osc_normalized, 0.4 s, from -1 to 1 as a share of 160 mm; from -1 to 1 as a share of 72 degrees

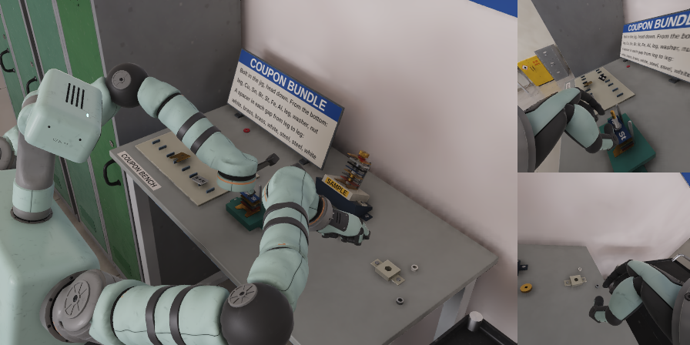R 570 -308 155, 29 25 -93, 65 -76 0, 11, tips 15 23 90, 14 56 91, 5 37 62. L 566 6 81, 45 2 -89, 1 -100 -2, 11, tips 15 -22 90, 14 -56 92, 6 -36 62. Base. Camera -45 -854 937, 48 63 -61, 80 -60 0

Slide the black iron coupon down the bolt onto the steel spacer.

[0.000, 0.001, 0.000, 0.000, 0.000, 0.000, 0.74, 0.000, 0.000, 0.000, 0.000, 0.000, 0.000, 0.000, 0.000, 0.000, 0.058, 0.481, 0.145, -0.007, 0.021, 0.056, 0.72, 0.000, 0.000, 0.000, 0.000, 0.000, 0.000, 0.000, 0.000, 0.000, 0.000, 0.000, 0.000]
